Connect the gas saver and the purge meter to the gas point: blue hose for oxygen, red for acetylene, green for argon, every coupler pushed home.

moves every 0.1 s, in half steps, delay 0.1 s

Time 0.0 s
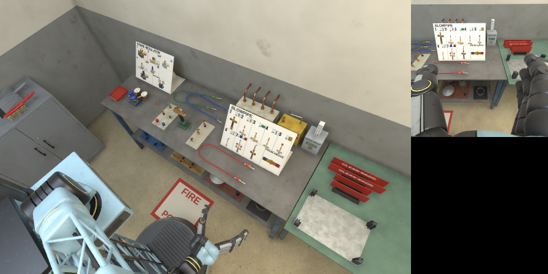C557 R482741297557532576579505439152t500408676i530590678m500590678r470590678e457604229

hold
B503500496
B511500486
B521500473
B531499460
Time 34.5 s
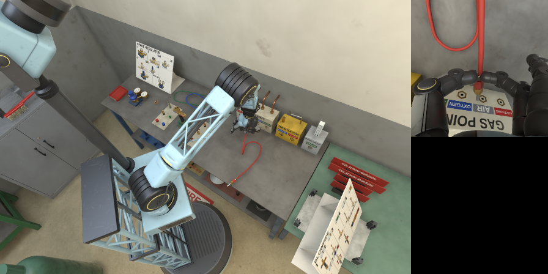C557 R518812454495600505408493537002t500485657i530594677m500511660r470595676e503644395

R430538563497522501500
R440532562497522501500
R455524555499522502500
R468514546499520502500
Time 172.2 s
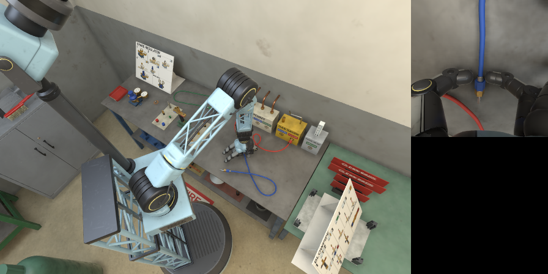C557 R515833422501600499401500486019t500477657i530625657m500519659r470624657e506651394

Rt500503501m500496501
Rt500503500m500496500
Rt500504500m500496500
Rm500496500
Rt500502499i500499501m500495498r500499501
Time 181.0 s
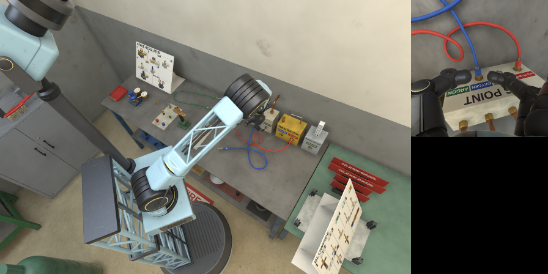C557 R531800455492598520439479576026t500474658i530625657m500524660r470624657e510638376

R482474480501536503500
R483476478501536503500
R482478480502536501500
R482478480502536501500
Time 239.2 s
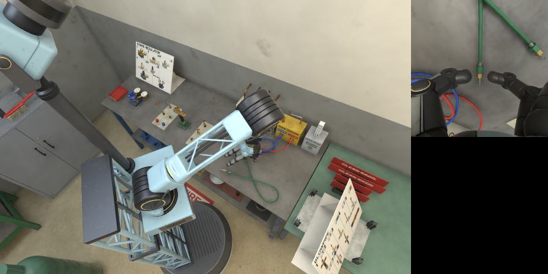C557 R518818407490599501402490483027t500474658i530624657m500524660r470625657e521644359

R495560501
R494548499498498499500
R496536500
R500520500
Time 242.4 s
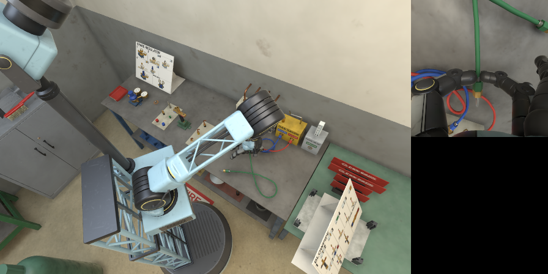C557 R522814416487599501401487502003t500484656i530605670m500510661r470601674e522645359

R535478554500536507500i500495503m500466473
R535486554503534507500t500520488i500495503
R535496554503534507500i500495503r500499500
R536504552501534505500
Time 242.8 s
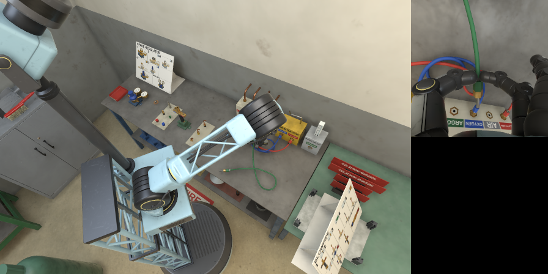C557 R530809428483598505406482527002t500484656i530599674m500509661r470600675e524648357

R533514550501534505500i500497501r500498500
R531524549502532504500t500521487r500497501
R526536541503526502500t500519488m500468475r500497501
R522544534503520502500t500517490i500502499m500471479r500499500
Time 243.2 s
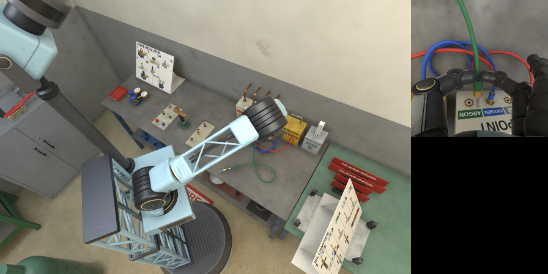C557 R537812439481597511416478550002t500484657i530594676m500509661r470597675e526655361

R514544520502512501500t500515491i500504499m500474482r500502499
R508536510t500513493i500506498m500477485r500505498
R502518504t500511494i500507497m500480487r500507497
Rt500509496i500507496m500483490r500507496
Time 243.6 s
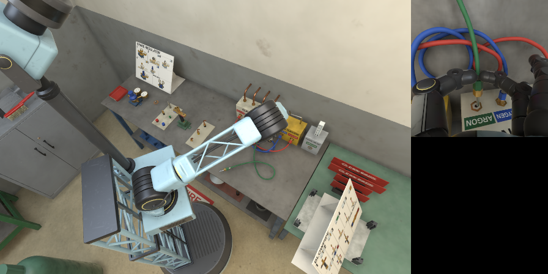C557 R541821444480597514422476558002t500484658i530599675m500509662r470598675e528664365

R500498500501502498500t500507496i500508495m500487492r500508496
Rt500505498i500508495m500490495r500508495
R500500500t500504498i500508495m500492495r500508495
Ri500508495r500507495
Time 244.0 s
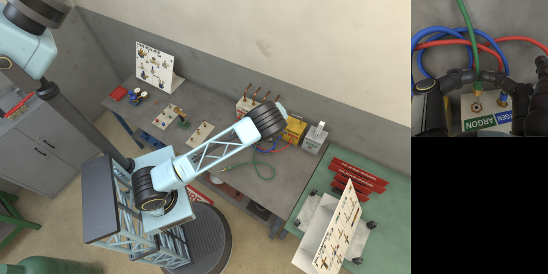C557 R541821444481597514422476558003t500483658i530607669m500510662r470608670e528664366

Ri500506496r500506496
R502500501498500503500
R505498503491502507500i500503498r500503498
R508496507488504509500
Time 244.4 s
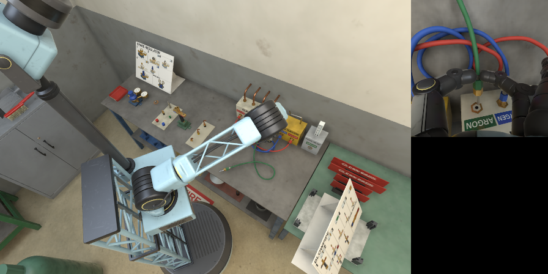C557 R541821444480597514422476558004t500483659i530615665m500510662r470615665e529665366

R505494510486506508500
R504494509489504507500
hold
hold
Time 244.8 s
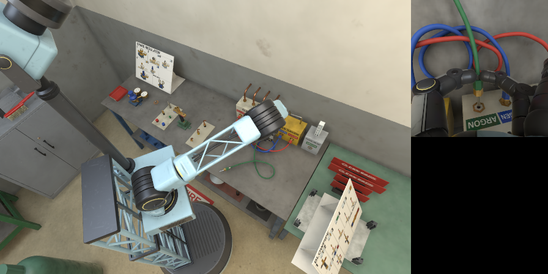C557 R542821446475597506426477563004t500483659i530618663m500510662r470617664e528668370

hold
Ri500499500r500499501
R501500503497502501500i500499501
R502500504493502503500i500498501r500498501
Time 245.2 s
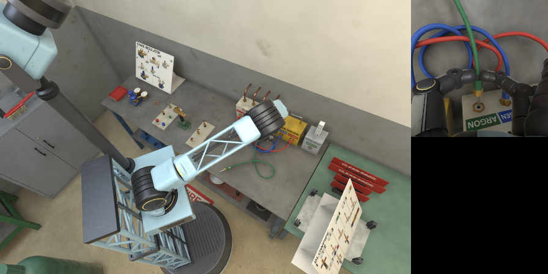C557 R542821446474597505426477563004t500483659i530617664m500510662r470617664e528669371

R505500508495500504500r500499500
R508500510
R508500510r500500501
R507500511
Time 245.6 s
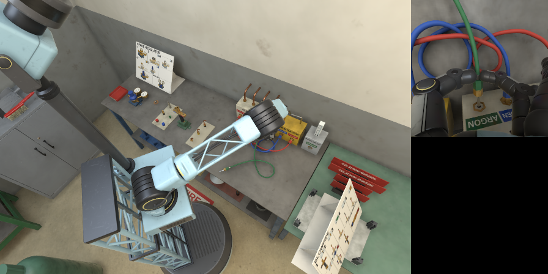C557 R543821447472596503427477564004t500483659i530615665m500510662r470615664e528671372

R506500513
R511500513r500501499
R510498511r500503497
hold
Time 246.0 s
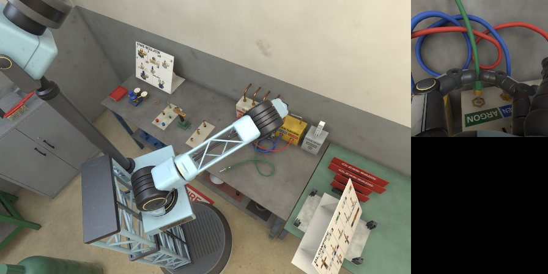C557 R545821450472596502427477564004t500483659i530615665m500510662r470615665e528673374

Rr500499500
Rm500491495
Ri500501500r500499501
R506500506505498496500i500501499
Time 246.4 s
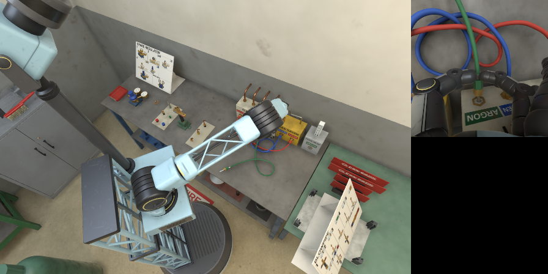C557 R545821450472596502427477564004t500483659i530615664m500510662r470615664e528673374

R510500511516494489500
R512498514524492484500
R514496515525490482500t500505497i500499501r500498501
R515498518520492486500i500498502
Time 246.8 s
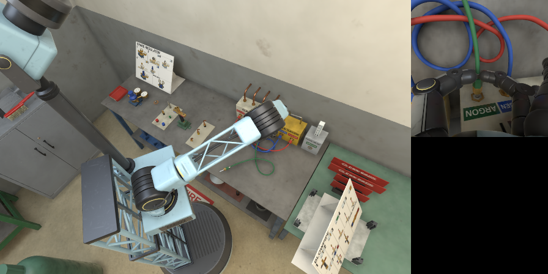C557 R546821452481597514421477557003t500483659i530616664m500509662r470615664e529670369

R518498525511496493500t500505498r500498502
R520496528i500497502r500498501
R521496531r500498502
R521496531i500498502r500498502
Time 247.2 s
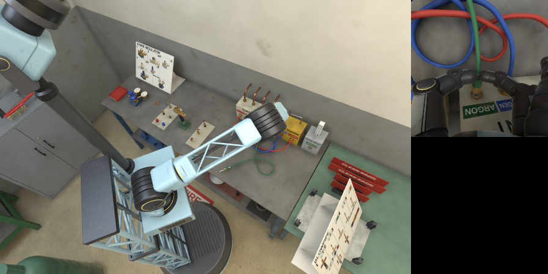C557 R548821454484597518420476555003t500483659i530612667m500509662r470613666e529669368

Ri500498501r500498501
R507498511r500499500
R502498504
R499498497i500499501r500499501
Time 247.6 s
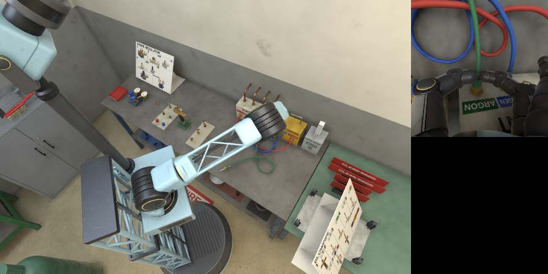C557 R548821454484597518420476555003t500483659i530610668m500509662r470611667e529669368

R497500493
R495500492r500497502
Rt500505497i500497502m500491495r500497502
Rt500506497i500495503r500496502
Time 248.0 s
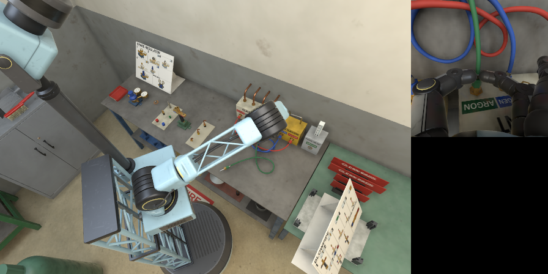C557 R548821454484597518419477554003t500483659i530609669m500509662r470609669e529668368

Ri500494503m500490494r500494503
R497500493t500507496i500494503m500489494r500493504
R496500495t500505496i500498501m500492494r500498501
R499500497t500500498i500509495m500501497r500509495
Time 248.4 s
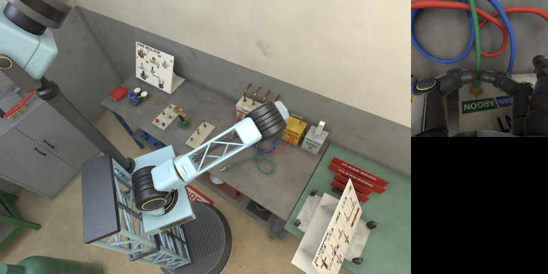C557 R548820454484597518419477554003t500483659i530603672m500509662r470602672e529668368

R500490496t500493500i500519487m500511498r500518488
R502470489t500491501i500518487m500514500r500518488
R503454483t500492500i500513490m500513501r500513490
R502448480t500496499m500507500
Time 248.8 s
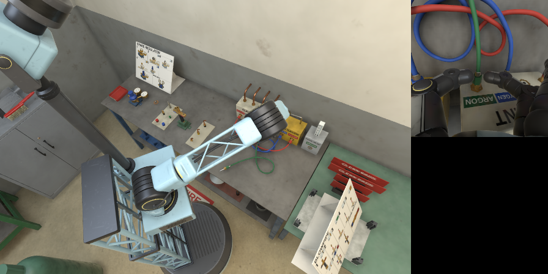C557 R548816452484597518419477554019t500477659i530620660m500519660r470621661e529666367

R503450483
R501456487
R502468489
hold
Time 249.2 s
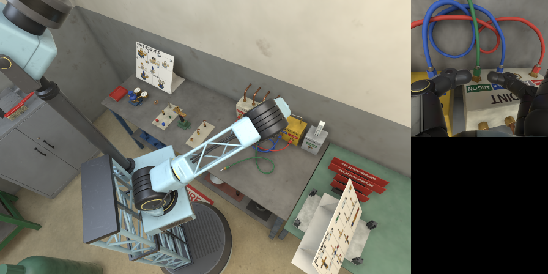C557 R549806449484597519419477554026t500474657i530625657m500524660r470624657e527658362

R501498498
hold
hold
hold
hold
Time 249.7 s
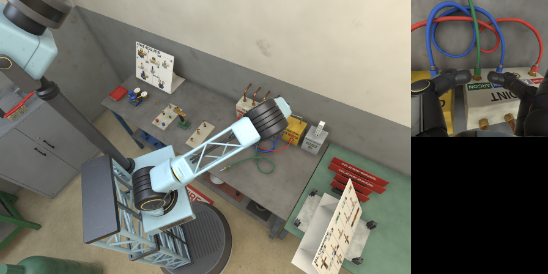C557 R549805449484597518419476554026t500474658i530625657m500524660r470624657e527656361

R499500502
hold
hold
hold
R491496492500510500500
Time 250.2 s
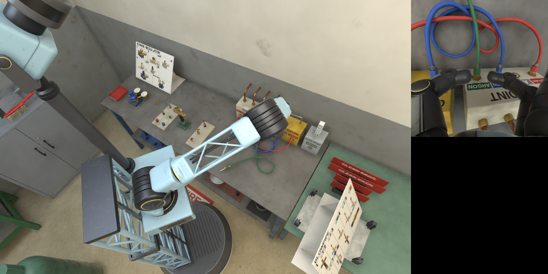C557 R549805449484597518419476554026t500474658i530625657m500524660r470624657e527657361

R482490487500520500500
R475486480501528498500
R474484477501534498500
R474484477500538500500
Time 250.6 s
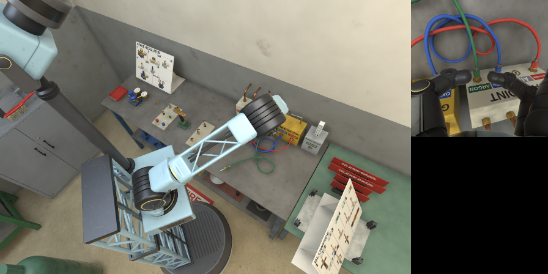C557 R545803446488597521429477566027t500474658i530625657m500524660r470624657e524651361

R476484478502538501500
R477486479503536499500
R481486481503536499500
R481486484503538499500
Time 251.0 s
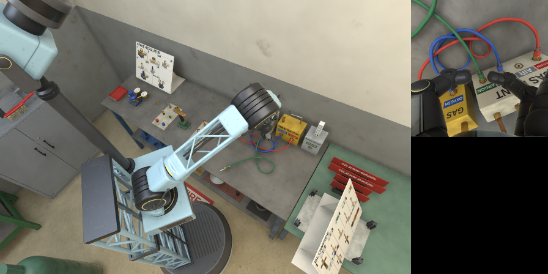C557 R540800442495597525451475583027t500474658i530625657m500524660r470624657e518640362

R482488483503538499500
R483488483503538499500
R484488484504536500500
R485488486504536500500
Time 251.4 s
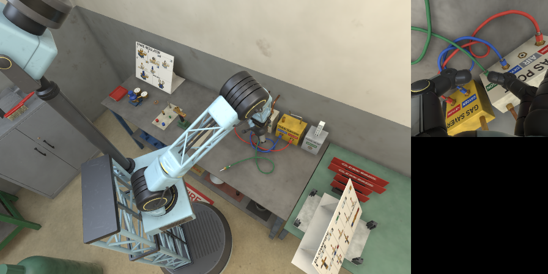C557 R536797438503596528477473593027t500474658i530625657m500524660r470624657e510631366

R487488487503538499500
R488488488503538499500
R487490490503536499500
R488490488503536499500
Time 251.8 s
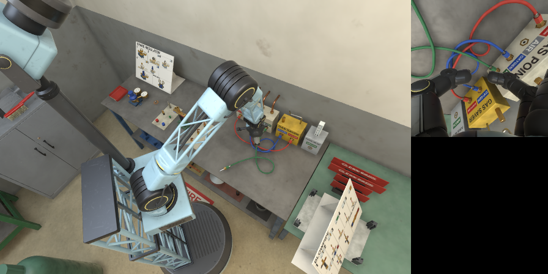C557 R534795436511595530504470595027t500474658i530625657m500524660r470624657e502625371

R487490490503538499500
R487490490502538501500
R487490490503538502500
R486492492503536502500
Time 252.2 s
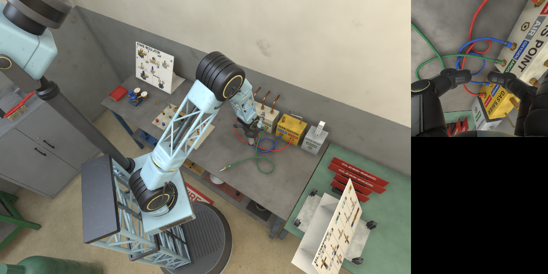C557 R531793433519594528534467588027t500474658i530625657m500524660r470624657e492619379

R485492491502536504500
R486492492502536504500
R486494492504538505500
R485496491503538507500
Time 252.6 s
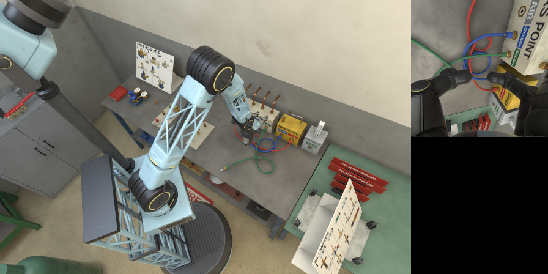C557 R529791431523594525555466576027t500474658i530625657m500524660r470624657e487617383

R485496493503536507500
R484498492504536505500
R483498490506536506500
R484500488505536508500
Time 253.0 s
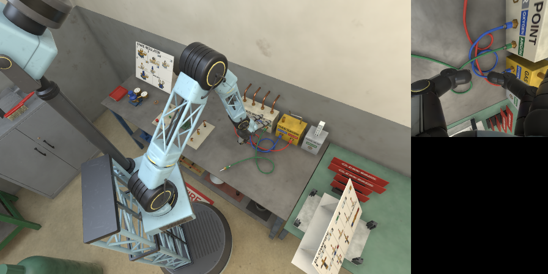C557 R525791430525594522576467557027t500474658i530625657m500524660r470624657e482616386

R483502490505536508500
R480504490503538507500
R481506489503538507500
R479508488503536507500
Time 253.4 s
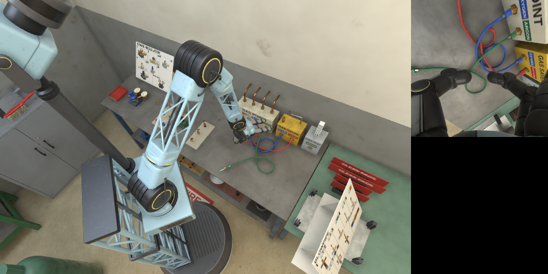C557 R521791427526595517591470528027t500474658i530625657m500524660r470624657e477615390

R480510486503536507500
R479510485503536507500
R479512485500536507500
R478514482500536507500
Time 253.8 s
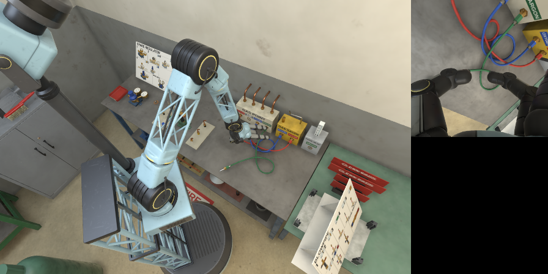C557 R517793424525596513596474505027t500474658i530625657m500524660r470624657e475615392

R478516482500538507500
R479516480499538509500
R478516482499536509500
R476518481499536509500
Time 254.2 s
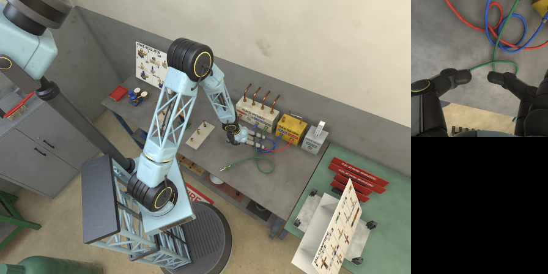C557 R512796420522597507595480477027t500474658i530625657m500524660r470624657e471617398

R476520478498536511500
R477522477498536511500
R477522477499536509500
R477524477499536509500
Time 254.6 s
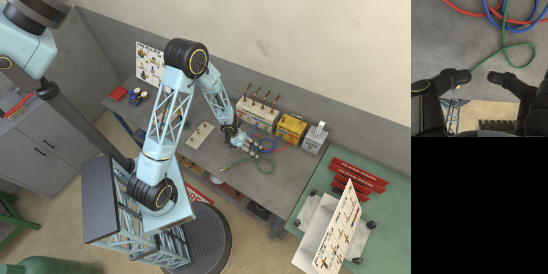C557 R507801415516599502587487452027t500474658i530625657m500524660r470624657e467620404

R475524476500536512500
R472524476500536512500
R474526473501536510500
R471528471503536511500e551514481
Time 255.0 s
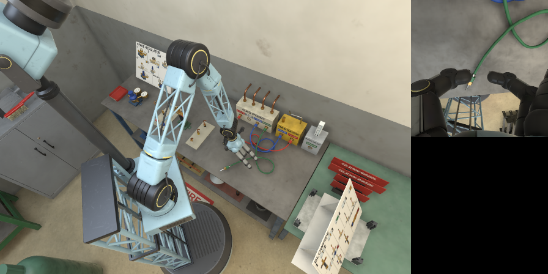C557 R500807409508600498568494427027t500474658i530625657m500524660r470624657e469625407

R473528472504534509500e567512466
R476522478503526507500e578510451
R483516485501518505500e580508441
R486512485502514504500e576510439
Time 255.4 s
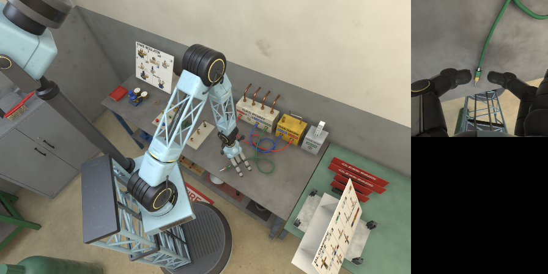C557 R495812405502600499552498415027t500474658i530625657m500524660r470624657e485627397

R486512485502514504500e574514439
R480514486503518502500e583522428
R485516486503518502500e576526431
R491510492502510501500e546518458
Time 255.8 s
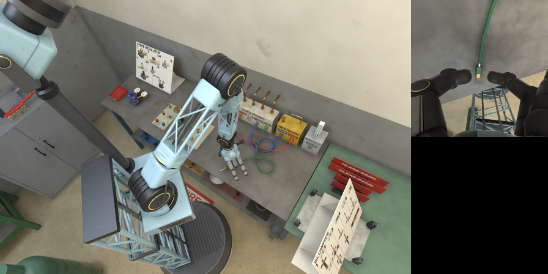C557 R492815402501600500543500410027t500474658i530625657m500524660r470624657e496630388

Re519506484
hold
hold
hold
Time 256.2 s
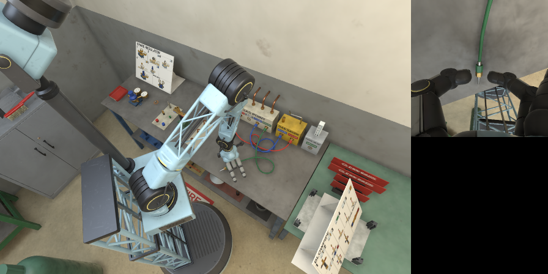C557 R491815402501600500541500409027t500474658i530625657m500524660r470624657e502632383

hold
R499526497
R499554497
R501566498
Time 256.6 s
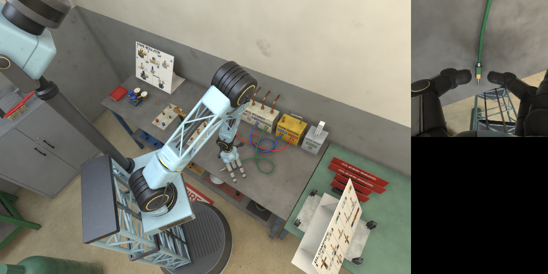C557 R491821401501600500541500409027t500474658i530625657m500524660r470624657e508639381

R501562498
R498552499501498498500
R500540500
R500520500
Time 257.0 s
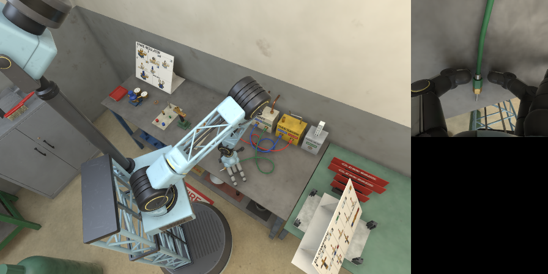C557 R491833401501600500542500409026t500474657i530625657m500524659r470624657e517652380

R500506500
Rt500503501m500498501
Rt500505501m500497501
hold
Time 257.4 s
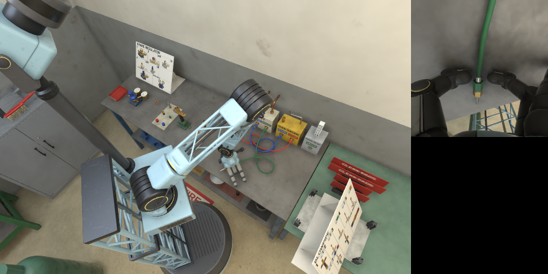C557 R491833402501600501542500409024t500476657i530625657m500523659r470624657e517653379

Rm500497501
Rt500502501m500497501
Rt500502501m500497501
Rt500502501m500497501
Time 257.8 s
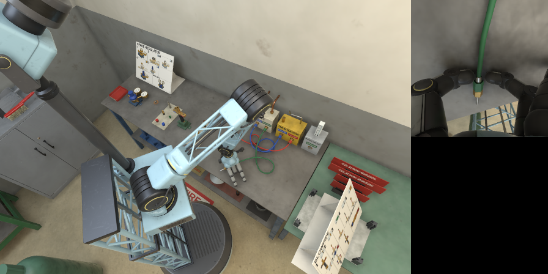C557 R491833402501600501542500409015t500480657i530625657m500518659r470624657e517653379

Rt500503501m500497501
Rt500503501m500497501
Rt500503501m500497501
Rt500503501m500496501
Rt500501499m500496498
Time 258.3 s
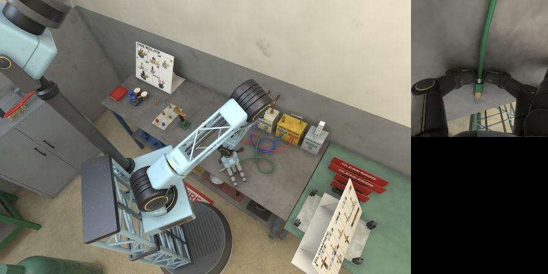C557 R491833402501600501542500409009t500483657i530625657m500515659r470624657e517653379

Rt500509495i500497503m500484491r500497503
Rt500516490i500493506m500474482r500493506
Rt500519488i500491508m500470479r500491508
Rt500519489m500471480
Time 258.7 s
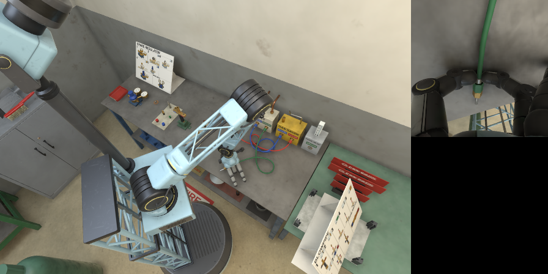C557 R491833401502600500541499409004t500485655i530622660m500512657r470623659e517653380

Ri500491507r500490508
Ri500489508r500489509
Rt500519489i500490508m500470480r500489508
R500498500505496503500
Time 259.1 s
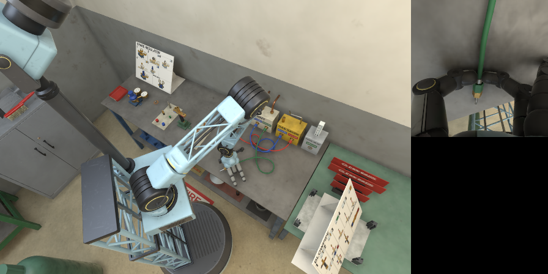C557 R491833401503600498541497409004t500485656i530616665m500512658r470617664e515652383

R506484494507486504500
R513472487505476503500t500519488m500469479r500492506
R520464479501470503500r500492505
R522466478498466499500i500498501m500469478
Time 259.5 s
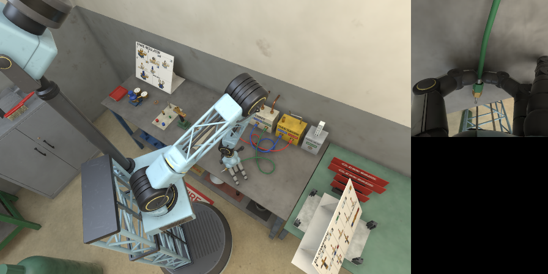C557 R493829399502600499552498415004t500485656i530609669m500512658r470609669e513648382

R524472479495464497500t500520488i500498501r500498501
R526480476491464495500i500497501r500497502
R527484479492464490500i500496502r500496502
R527490479492464490500i500495503r500497501
